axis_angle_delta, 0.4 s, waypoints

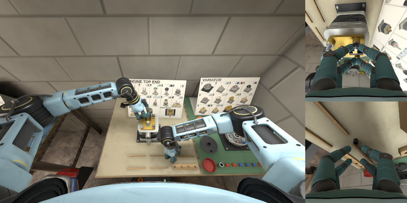R 256 -129 848, -20 -28 -94, 82 -58 0, 21, tips 18 -19 131, 19 19 131, -19 18 131, -19 -19 131. L 432 41 1020, -4 -34 -94, 100 -5 -2, 6, tips 19 10 130, 19 -12 130, -19 -4 128, -19 5 128. Base. Head 0 52. Camera 130 0 1527, 62 0 -79, 0 -100 0

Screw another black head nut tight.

right position: 0.0 0.0 0.0; gripper: 2.1; index: 0.0 0.0 0.0; middle: 0.0 0.0 0.0; ring: 0.0 0.1 0.0
left position: -1.4 0.7 0.1; rotation: -0.01 0.00 -1.00 53.8; gripper: 0.0; thumb: 0.0 -2.8 -1.8; index: 0.0 4.0 -3.1; middle: 0.0 3.3 -2.8; ring: 0.0 -3.3 -2.7
base: 0.0 0.0 0.0
